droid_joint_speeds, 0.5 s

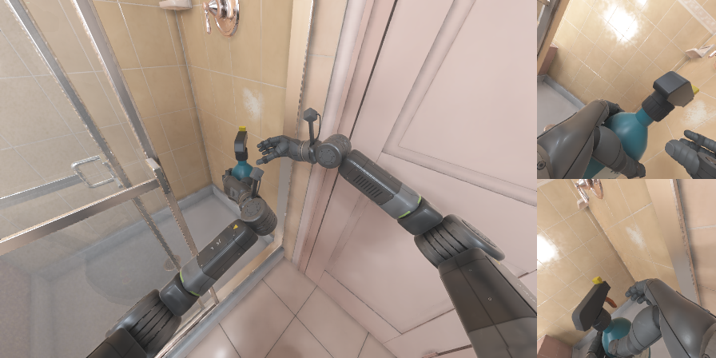R joints 77 39 -54 91 70 -41 77, 663 -71 195, 12 90 -42, 99 -15 -4, 82, tips 15 -2 124, 21 95 125, 4 95 125, -13 96 122, -28 97 106. L joints 54 -2 -52 87 -40 -82 146, 670 -14 116, 91 -34 -23, -35 -94 -1, 75, tips 15 5 124, 21 -84 125, 4 -85 126, -13 -88 122, -28 -87 109. Torso joints 175. Base. Head -9 29. Camera 175 -15 487, 77 -13 -63, -15 -99 3

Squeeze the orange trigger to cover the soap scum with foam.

[0.02, -0.10, -0.03, 0.00, -0.18, -0.04, 0.16, 0.15, 0.000, 0.000, 0.000, 0.000, 0.000, 0.000, 0.000, 0.000, 0.000, 0.000, 0.000, 0.000, 0.000, 0.000, 0.000, 0.00, 0.00, 0.00, 0.00, 0.00, 0.00, 0.00, 0.38, 0.000, 0.000, 0.000, 0.000, 0.000, 0.000, 0.000, 0.000, 0.000, 0.000, 0.000, 0.000, 0.000, 0.000, 0.000, 0.000, 0.000, 0.000, 0.000, 0.00, 0.00]
